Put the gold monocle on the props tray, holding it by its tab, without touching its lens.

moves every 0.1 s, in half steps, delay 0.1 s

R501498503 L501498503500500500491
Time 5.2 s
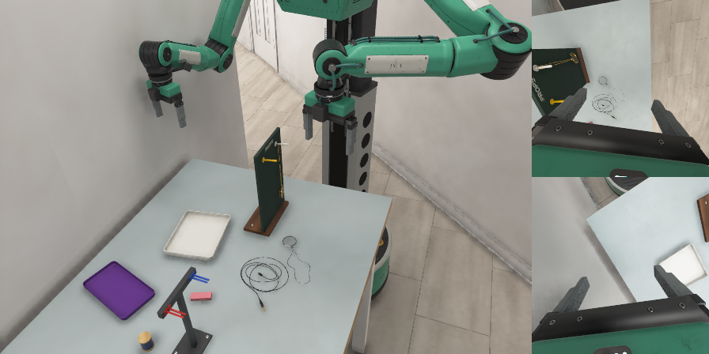C536 R416664548500600500573500432110e449643628 L530648472499600500573500432110e624595475

R517504507 L498510508498504508500
R538514514 L494526515494512519488
R554520518 L493536521490518526500
R560520519 L495538522488520530491
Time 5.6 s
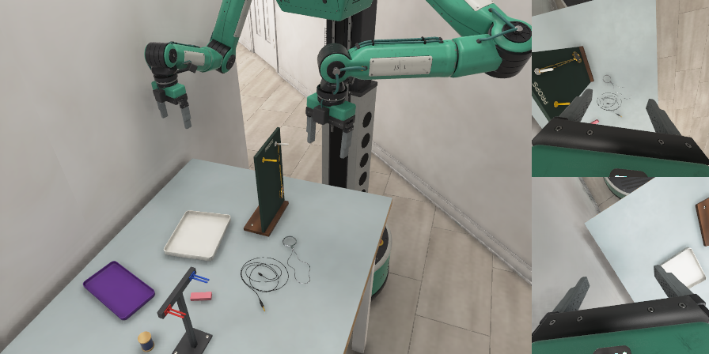C536 R421666550500600500573500432110e452644630 L529652473490600498569505428092e627595476

R560520519 L492538523490520531500
R556522519 L490538522491518529491
R554524518 L490536522491518529500
R557522517 L490536522490520531491
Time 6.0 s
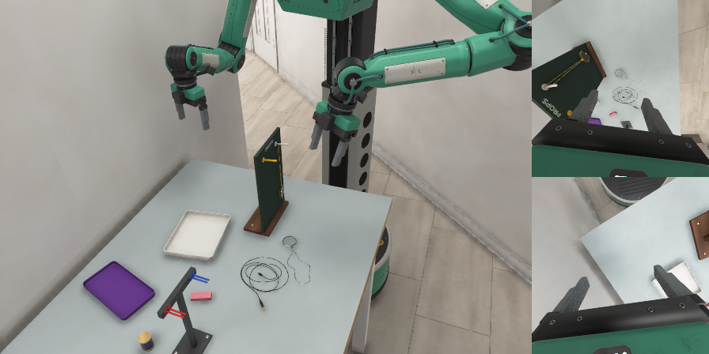C536 R435671553500600500573500432110e461648637 L527661478465594493554514417074e638594482

R558522518 L492536523490520531500
R558520518 L494536524491518529491
R556520519 L492536523489518528500
R556522519 L491536525489518528491
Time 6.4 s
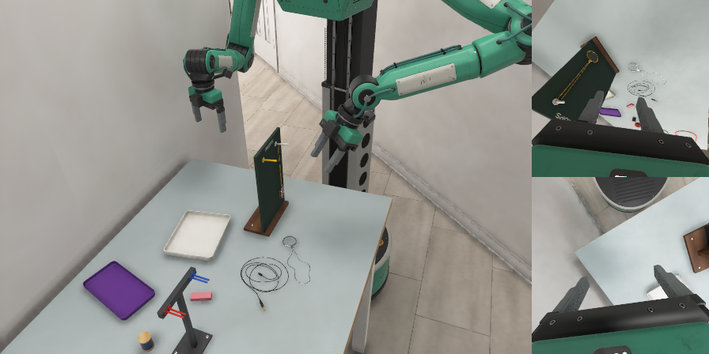C536 R448676557500600500573500432110e469651643 L525670483445583493538518409056e644593486

R556522519 L491536525491518529500
R556522519 L489534524491520529493
R558522518 L488534525490520531500
R558522518 L486536529490518531500
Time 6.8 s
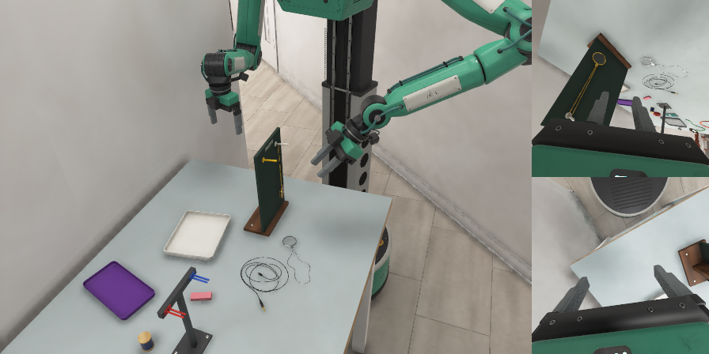C536 R460681560500600500573500432110e477652648 L523678488427568497520518404040e646597490

R557520517 L485536528491518529500
R556520519 L480536528489518528500
R556522519 L478534527489518528500
R556522519 L479536530491518529500
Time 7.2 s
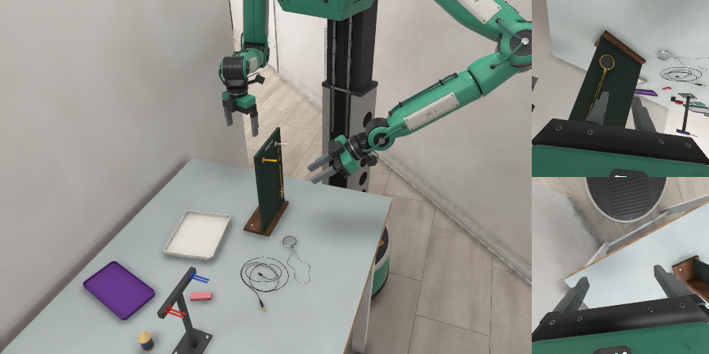C536 R472686564500600500573500432110e485652653 L519686493414551504503513401040e642604492

R557520517 L477534529491518529500
R558522518 L476536530491520529500
R558522518 L476536530489520528500
R556522519 L476536530489518528500
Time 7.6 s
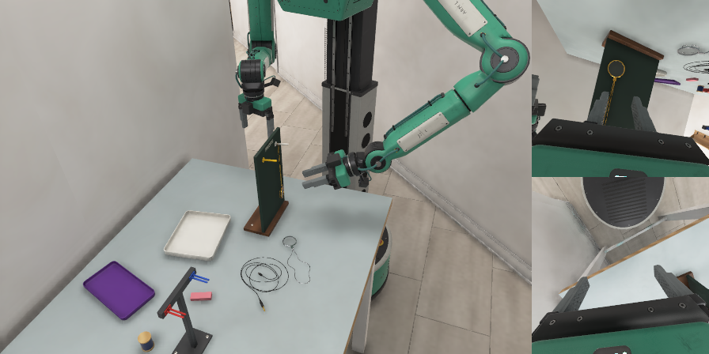C536 R483690566499600500573501432110e490652657 L515693499407534513489506401040e636611493

R541514516 L482526524493514521500
R518506508 L492510514
hold
hold
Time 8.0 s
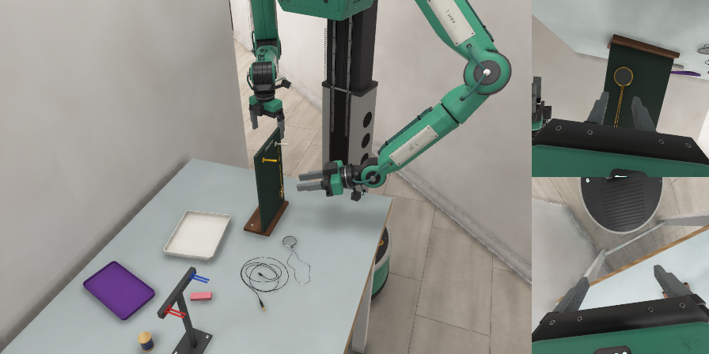C536 R490693568500600500573500432110e495651660 L512698502405523519480500402040e629618495

R501498503
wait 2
R499498506 L500496504
hold
R500498504
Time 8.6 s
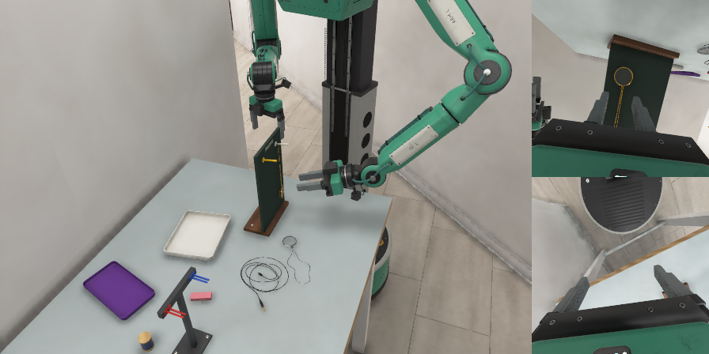C536 R491693569500600500573500432110e495651661 L512698502405523519480500402040e629618495

hold
hold
L473502503501500507489
L450506504502500513483
L446506507503500511500
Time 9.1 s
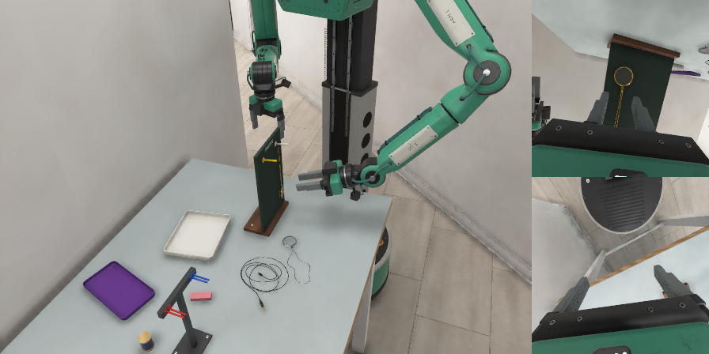C536 R491693569500600500573500432110e495651661 L510698503404521519480500402036e628620495

L458502506501500507495
L468500508
L478498506
L488498505
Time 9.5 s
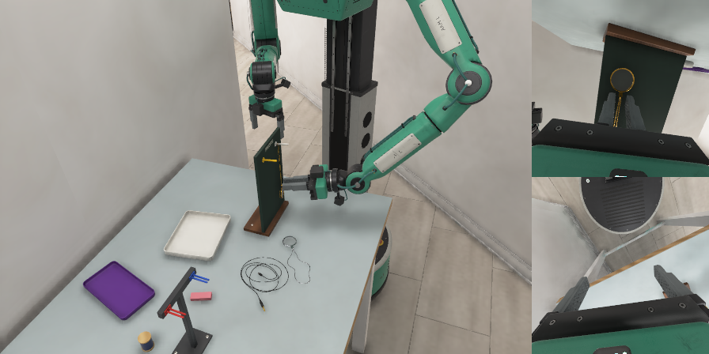C536 R490693569500600500573500432110e495651661 L500699504403515519480500402018e620626497

hold
hold
hold
L498498504500500500482
hold
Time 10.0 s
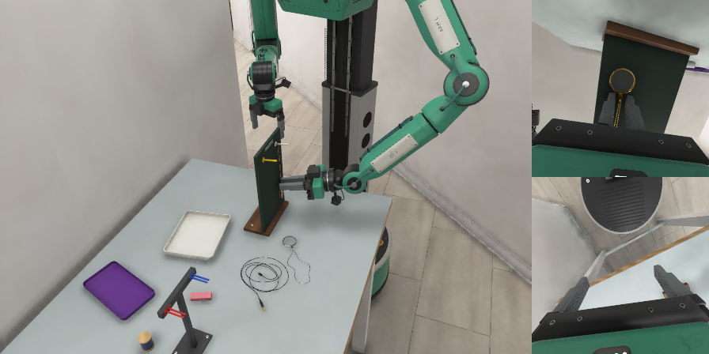C536 R491693569500600500573500432110e495651661 L499699504403515519480500402014e619626497

L501498503
hold
L507486499499500497500
L516464495499500490500
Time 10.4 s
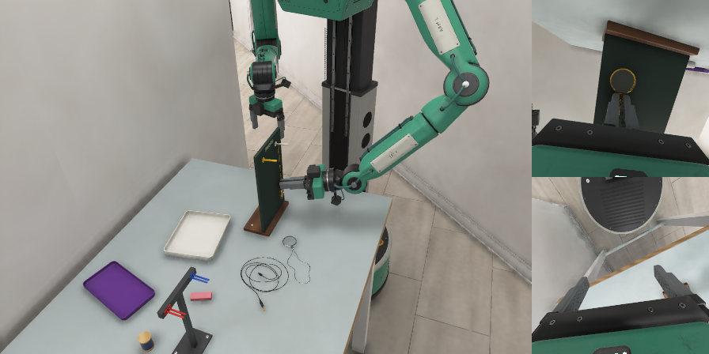C536 R491693569500600500573500432110e495651661 L499699504403515519480500402005e619626497

L532444488497500485500
L543430485495500479500
L549422481496500475500
L553416479495500472500
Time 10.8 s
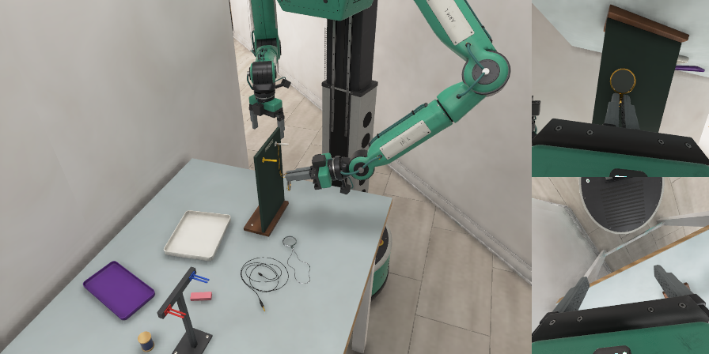C536 R491693569500600500573500432110e495651661 L506686500406529518481500402005e632609489

L553412479494496469500
L550408480495492468500
L548408479497490469500
L547412473497488469500
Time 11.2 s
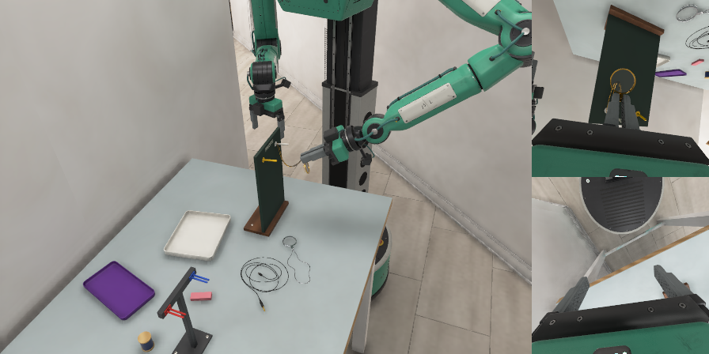C536 R491693569500600500573500432110e495651661 L518667495415550513485500401005e642584481

L551422462497484469500e527392488
L556436448497482469500e536416509
L561448435499484468500
L562458425499484470500
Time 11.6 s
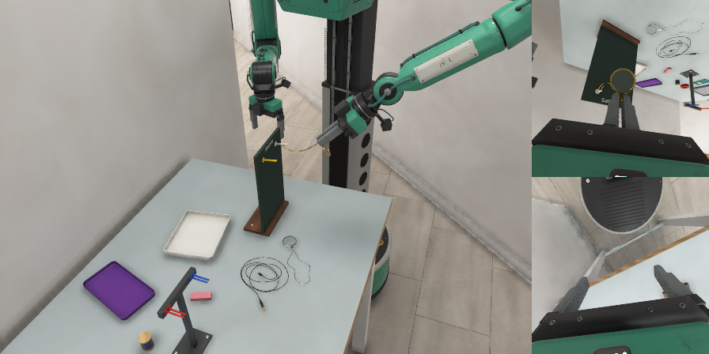C536 R490693569500600500573500432110e495652661 L529652485428569502497500400005e650564481

L564462421500488470500
L568468421502492471500
L572468423503496474500
L573468426502496476500
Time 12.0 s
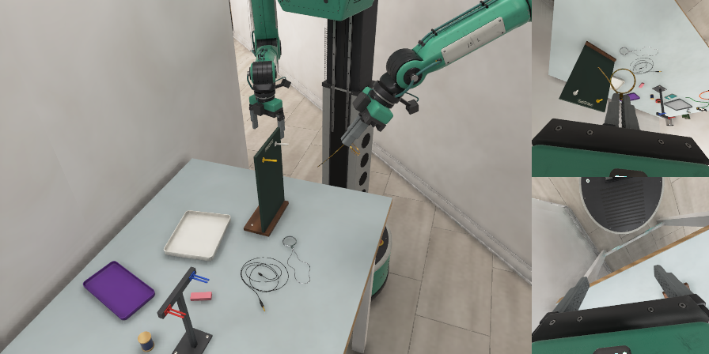C536 R491693569500600500573500432110e495652661 L544645467445584497505500400005e656555486

L573468426500498475500
L575468425501498473500
L574468424503498474500
L575468422501498473500
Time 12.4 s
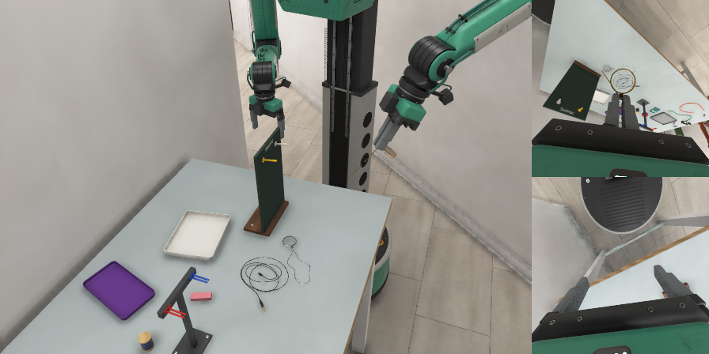C536 R491693569500600500573500432110e495651661 L560638450462592498507501400005e659552489

L575470422501498473500
L574470424501498473500
L574468424501498473500
L575468425501498473500
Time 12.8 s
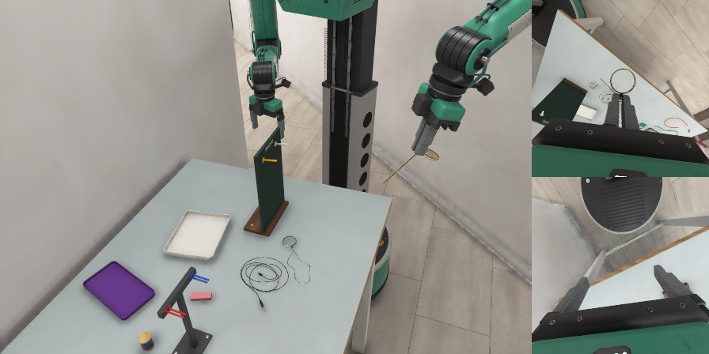C536 R491693569500600500573500432110e495651661 L576632433480598499508501400005e658552488

L559474443500498479500
L526486473
L505496496
hold
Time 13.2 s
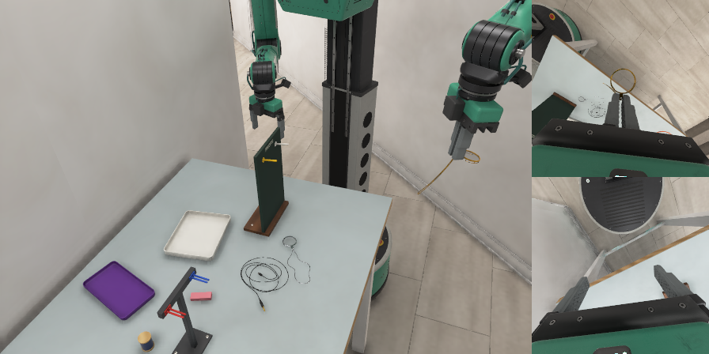C536 R491693569500600500573500432110e495651661 L586628422491600500509500400005e656553487

hold
hold
hold
hold
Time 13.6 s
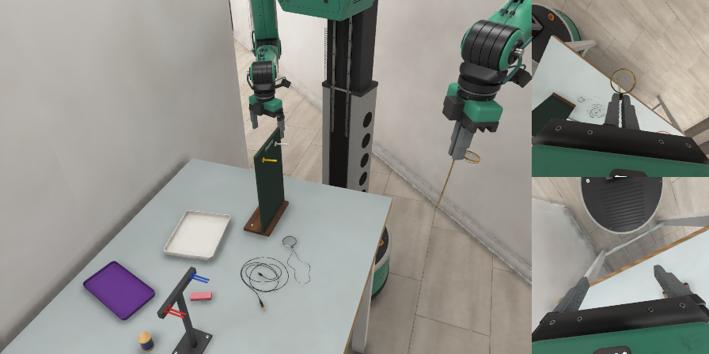C536 R491693569500600500573500432110e495651661 L586628423491600499509500400005e656553487

B500500497
B501499489
B503499478
B504498468
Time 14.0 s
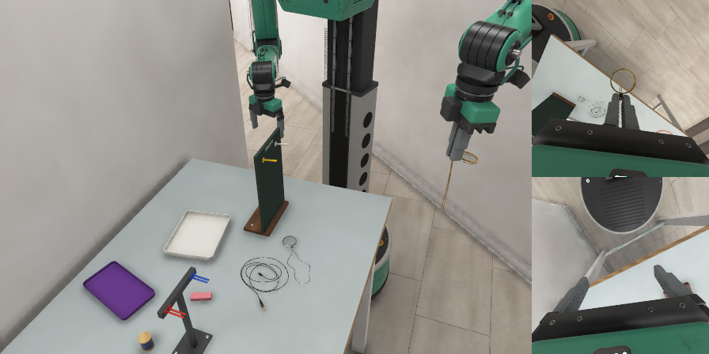C536 R490693570499600500571501430110e496651663 L582628422491600499507500400005e652553483

B505497459
B506497451
B507497442
B508496435
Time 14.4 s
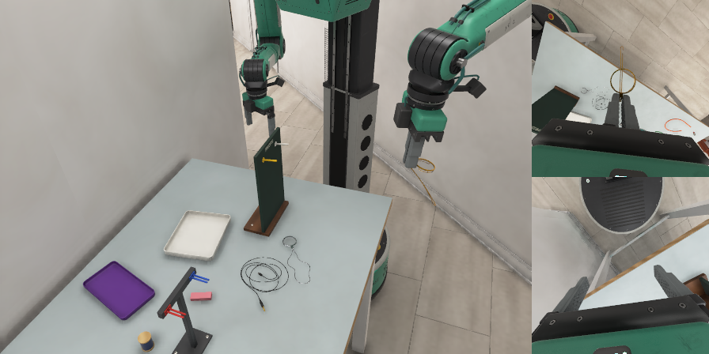C536 R482693578500600500562500421110e501651669 L553628418491600501494500400005e629553469

B509495430
B509495425
B509495422
B509494419
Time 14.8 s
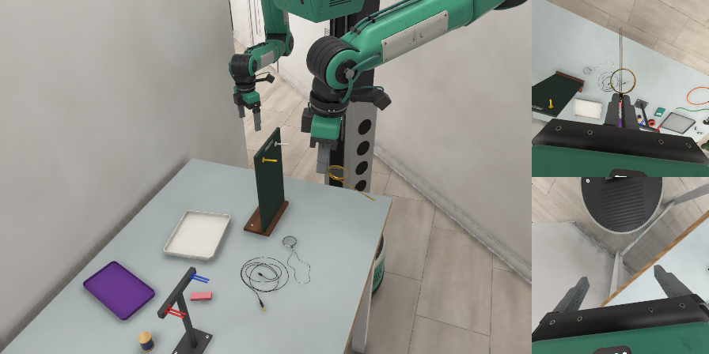C536 R472693592500600500543500410110e511651677 L508628421492600503472500404005e592553454

B510494418
B509495421
B509495423
B509495426
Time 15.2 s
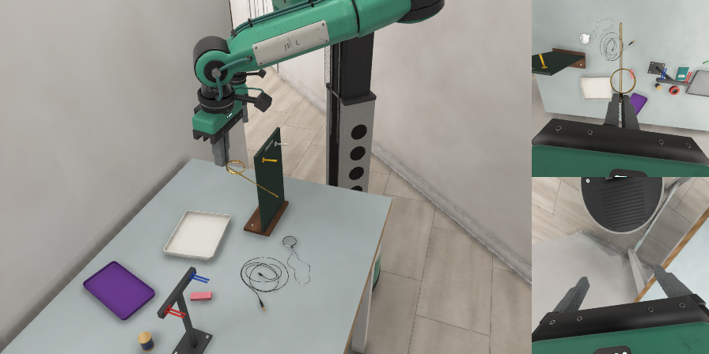C536 R465693610500600500520500402110e524651684 L459628436493600504450500413005e548553447

B508496431
B507496437
B507496445
B506497454
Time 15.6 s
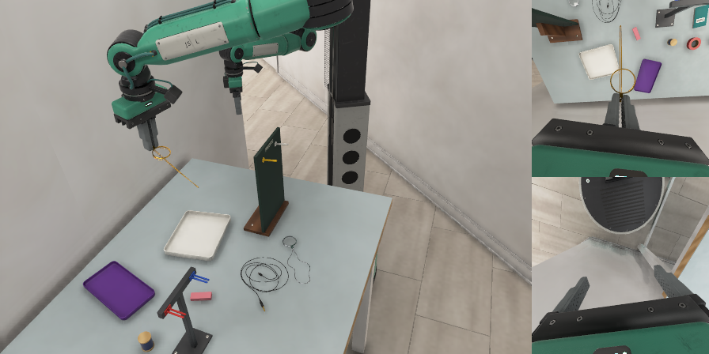C536 R463693625500600500502500400110e532651686 L425628454494600506435500424005e520553449

B505498462
B503498471
B502499481
hold
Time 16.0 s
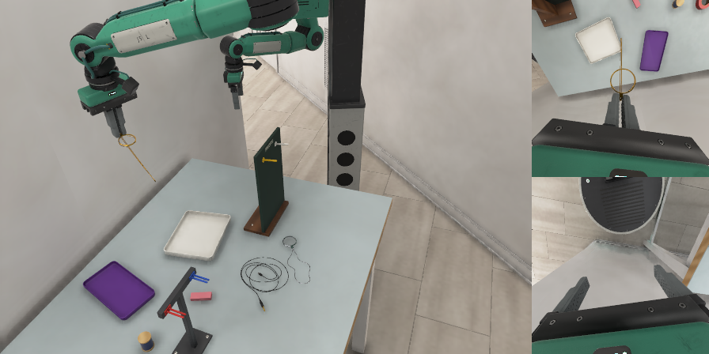C536 R463693635500600500490500401110e539651687 L404628471494600506426500433005e497553453

hold
hold
hold
hold
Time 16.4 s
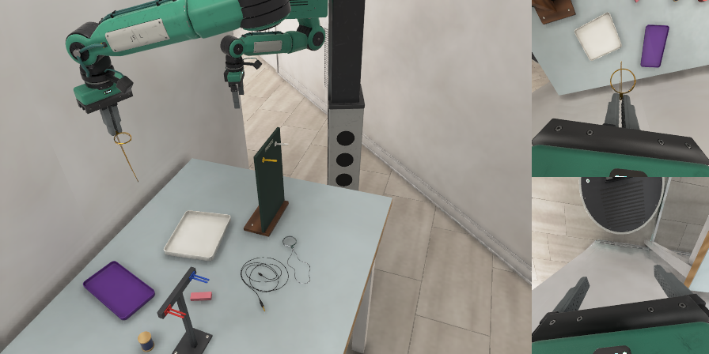C536 R463693635500600500489500401110e540651687 L403628471494600507426500433005e497553453

hold
hold
hold
hold
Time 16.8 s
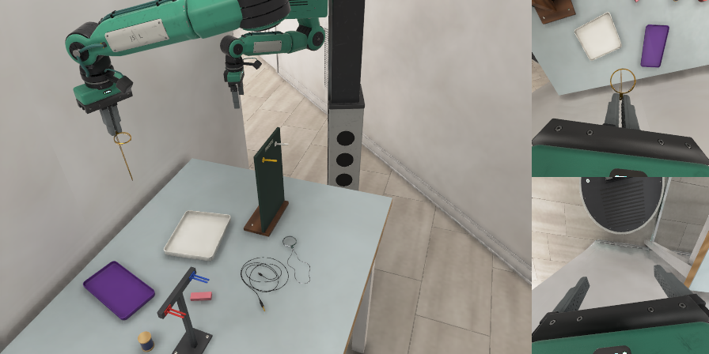C536 R463693635500600500489500401110e539651687 L403628471494600506426500433005e497553453

hold
hold
hold
L478512465492504493500
L451526427484510487500
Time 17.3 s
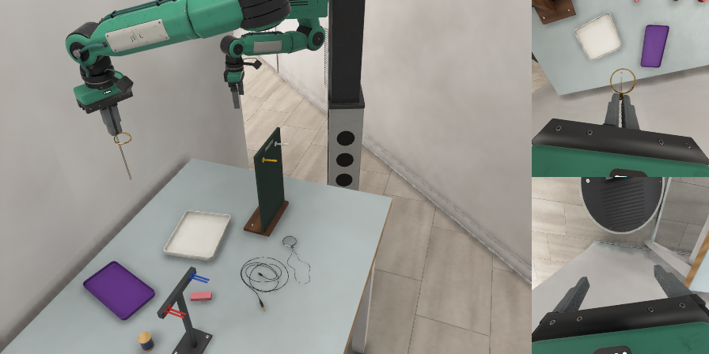C536 R463693635500600500489500401110e539651687 L403628471494600506426500433005e497553453

L440532414481512485500
L439532416480510487500
L447528423483508489500
L453522431487508491500
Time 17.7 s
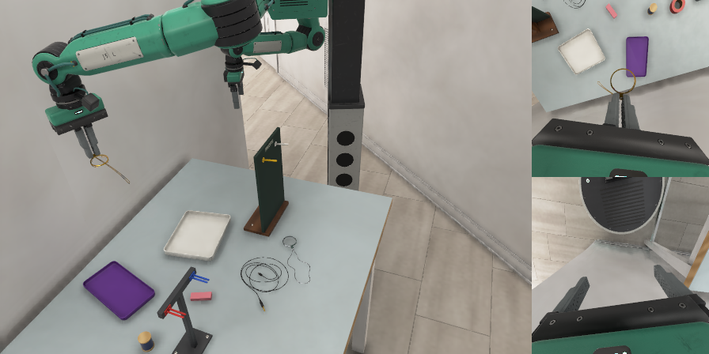C536 R463693635500600500489500401110e539651687 L389636452506600494421501439005e477565459

L460518439489506494500
L465516451492502498500
L481510472
L495500493
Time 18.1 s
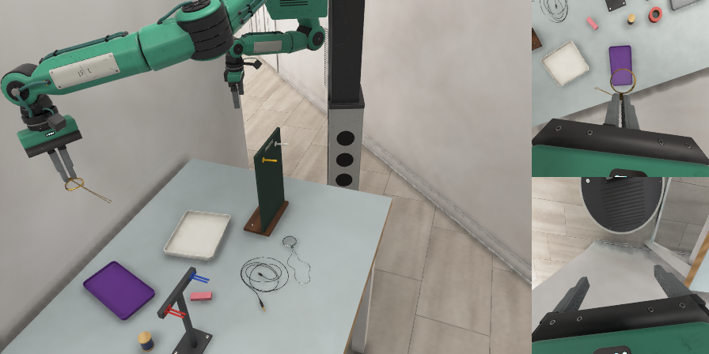C536 R463693635500600500489500401110e540651687 L381640440509599488419501441005e466569464

L502496501
hold
hold
R502502501 L502500501
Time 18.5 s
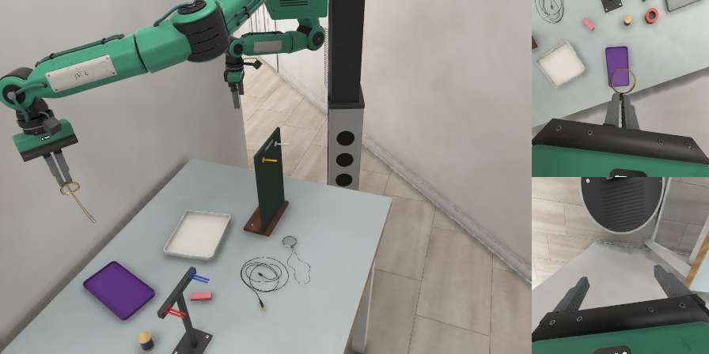C536 R463693635500600500489500401110e540651687 L380640440509599487419500442005e466569464

R502512501e496512498 L501510503e494508503
R502524501e496526498 L503522504e495522502
R502534501e496538498 L504532502e496536503
R502542501e499542497 L504540502e496542503
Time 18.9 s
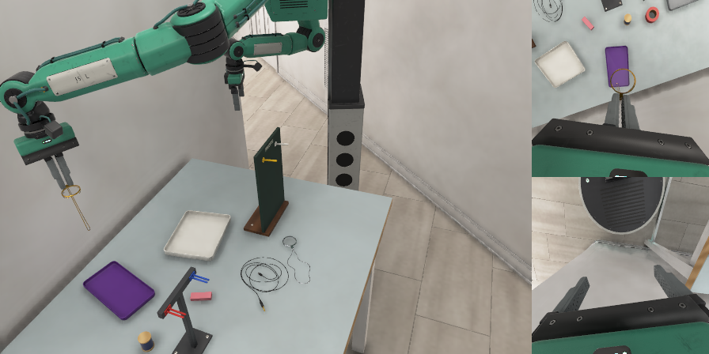C536 R463696635500600500489500401110e540654687 L380643440509599487419500442005e466571464

R502548501e499542497 L504546502e494546503
R501548503e498540499 L504546502e494546503
R503540504e498540499 L504538502e495542504
R504536502e498540499 L503534504e496540503
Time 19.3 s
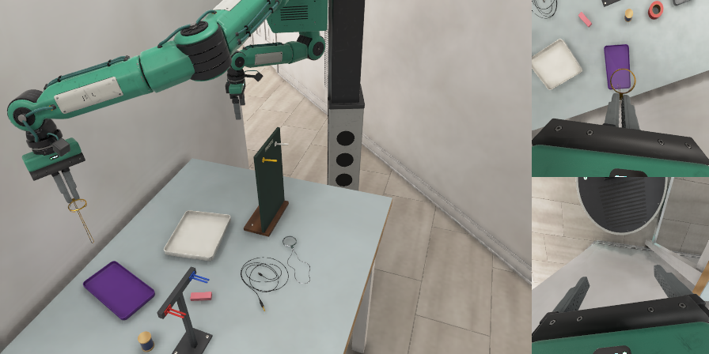C536 R463707635500600500489500401110e540665687 L380655440509599488419500442005e466583464

R504538502e496540498 L503536504e496542503
R502538501e496542498 L504536502e495542502
R502538501e497542496 L502536501e495542502
R502540501e497542496 L502536501e496542503
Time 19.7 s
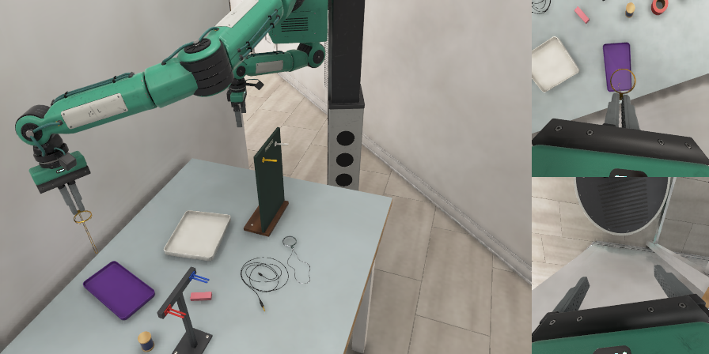C536 R463716635500600500489500401110e540674687 L380663440509599487419500442005e466591464

R501542503e496542498 L504540502e496544503
R501538503e496542498 L504538502e496544503
R502540501e496542498 L504538502e496544503
R502540501e496542498 L503538504e496544503
